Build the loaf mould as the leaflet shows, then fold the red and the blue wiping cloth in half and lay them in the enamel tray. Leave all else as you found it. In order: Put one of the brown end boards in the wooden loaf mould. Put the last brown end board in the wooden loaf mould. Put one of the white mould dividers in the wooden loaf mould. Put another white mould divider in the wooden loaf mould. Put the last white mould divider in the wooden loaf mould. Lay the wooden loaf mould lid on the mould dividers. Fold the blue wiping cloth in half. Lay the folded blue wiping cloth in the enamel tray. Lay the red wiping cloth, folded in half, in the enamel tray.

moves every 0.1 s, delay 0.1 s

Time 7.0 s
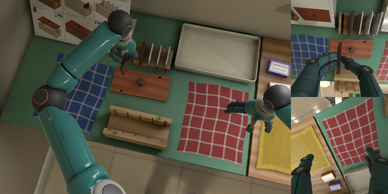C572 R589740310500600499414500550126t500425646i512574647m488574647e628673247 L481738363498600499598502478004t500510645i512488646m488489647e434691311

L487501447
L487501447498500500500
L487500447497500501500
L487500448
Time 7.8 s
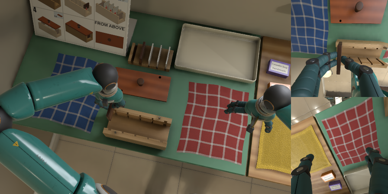C572 R589740310500600499414500550126t500425646i512574647m488574647e628673247 L470738320495600495597503478004t500510645i512488646m488489647e417650286

L496514487t500487494i500511496m500512495
L498508495499500500500t500490495i500509497m500510496
L499502499499500500500
Lt500489495
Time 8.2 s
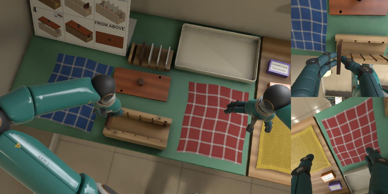C572 R588740310500600499414500550126t500425646i512574647m488574647e628673247 L469742315495600493597503478005t500510645i512488646m488489647e419644283

hold
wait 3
L501501500
L502504500500501502500
L502505500500501503500
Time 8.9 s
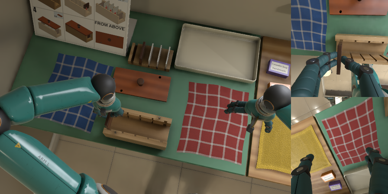C572 R589740310500600499414500550126t500425646i512574647m488574647e628673247 L469742315496600493597503478005t500511645i512488646m488489647e419644283

L502505501500500503500
L502505502
L501504501500500501500
L501503500
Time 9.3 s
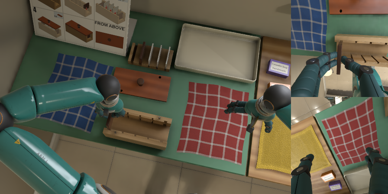C572 R589740310500600499414500550126t500425646i512574647m488574647e628673247 L470744315492599493597506477005t500511645i512488646m488489647e417652287

L501504500
L500505500
L500504502
L501503502501500500500
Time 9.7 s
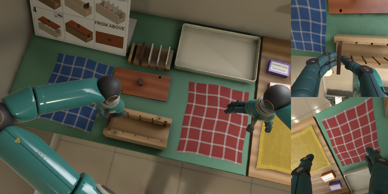C572 R589740310500600499414500550126t500425646i512574647m488574647e628673247 L470746315491599493597507477005t500511645i512488646m488489647e416656288

L500503501502500500500
L500503499503500499500
L499504498504500499500
L499505497504500499500
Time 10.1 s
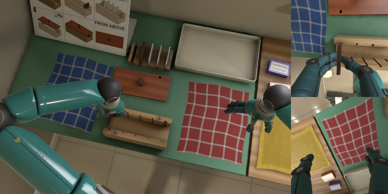C572 R589740310500600499414500550126t500425646i512574647m488574647e628673247 L470748316492600495597507477005t500511645i512488647m488489647e416656288

L500505498503500499500
L500505498502500499500
L500505499502500500500
hold
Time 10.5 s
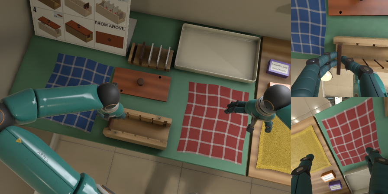C572 R589740310500600499414500550126t500425646i512574647m488574647e628673247 L470750315493600500597507477005t500511645i512488647m488489647e417652287

hold
hold
L500510500
L500521500
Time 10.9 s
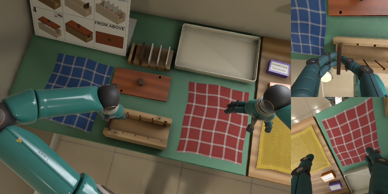C572 R589740310500600499414500550126t500425646i512574647m488574647e628673247 L470750315493600501597507478005t500511645i512488647m488489647e417653287

L500525501
L500521501
L500512501
Lt500489496i500509496
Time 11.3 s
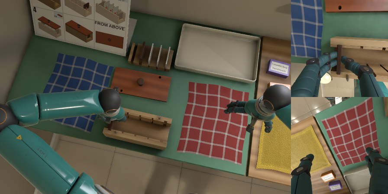C572 R588740310500600499414500550126t500425646i512574647m488574647e628673247 L470759314493600501597507477005t500511645i512488647m488489647e412667289

Lt500489495i500510495
Lt500487494i500511495m500511495
Lt500489495i500509496m500509496
Lt500497499i500503499m500503499
Lt500501500i500499500m500499500
Lt500502500i500498500m500498500
Lt500503500i500497500m500497500
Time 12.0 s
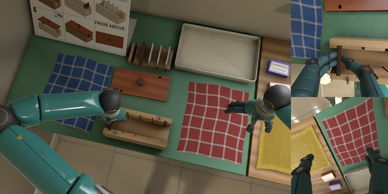C572 R589740310500600499414500550126t500425646i512574647m488574647e628673247 L470760314493600501597507477007t500512646i512487646m488487647e412668290

Lt500504500i500496500m500496500
Lt500506500i500495500m500496500
L500500499t500504500i500497500
hold
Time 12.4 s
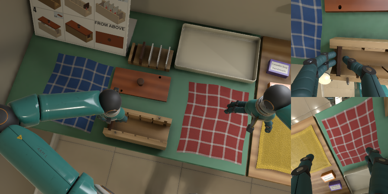C572 R589740310500600499414500550126t500425646i512574647m488574647e628673247 L470760315493600501597507477017t500517646i512483646m488484647e412669290

hold
L500498500
L500487500
L500474501i500501500
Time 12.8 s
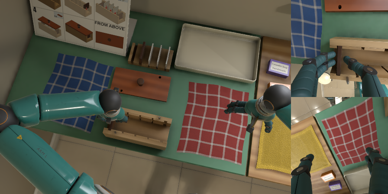C572 R589740310500600499414500550126t500425646i512574647m488574647e628673247 L470760314493600501597507477019t500518646i512482646m488483647e412668290

L504466510
L508466520500500499500
L509479528
L509493531499499499500e491559516
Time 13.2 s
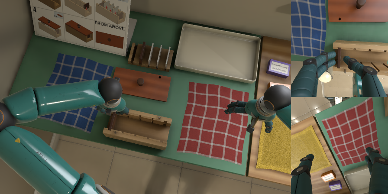C572 R589740310500600499414500550126t500425646i512574647m488574647e628673247 L472746321493600502597507477018t500518646i512483646m488483647e415657288

L511500533499499499500
L514500539
L517501544500500499500
L518501548
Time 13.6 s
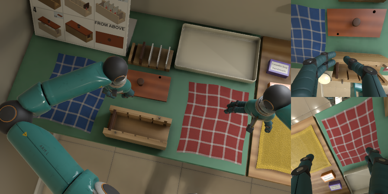C572 R588740310500600499414500550126t500425646i512574647m488574647e627673247 L476745334495600500597505478018t500518646i512483646m488483647e415681296

L517501549501500499500
L517501548501500499500
L517500547501499499500
L517500548501499499500
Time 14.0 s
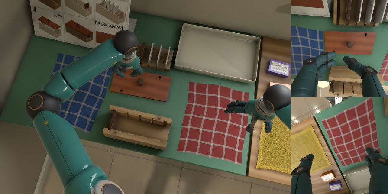C572 R589740310500600499414500550126t500425646i512574647m488574647e628673247 L485746357497600500598503478018t500518646i512483646m488483647e429694308

L517501548501500498500
L517502548
L516505547501500499500
L514515542
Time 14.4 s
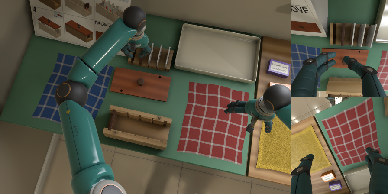C572 R589740310500600499414500550126t500425646i512574647m488574647e628673247 L493746378499600499598501478018t500518646i512483646m488483647e447697317

L511526533501500499500
L506528520
L501524509
L499514503
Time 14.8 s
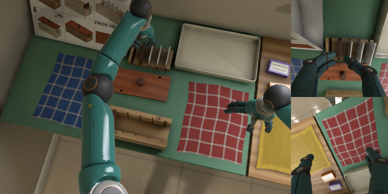C572 R589740310500600499414500550126t500425646i512574647m488574647e628673247 L497756389500600499598500478018t500518646i512483646m488483647e466697322

hold
hold
hold
hold
L500508501500499500500
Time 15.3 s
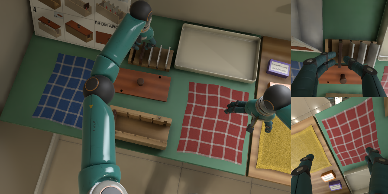C572 R589740310500600499414500550126t500425646i512574647m488574647e628673247 L497758390500600500598500478018t500518646i512483646m488483647e467699321

L500515501
L500517500
L500513500
L499508500
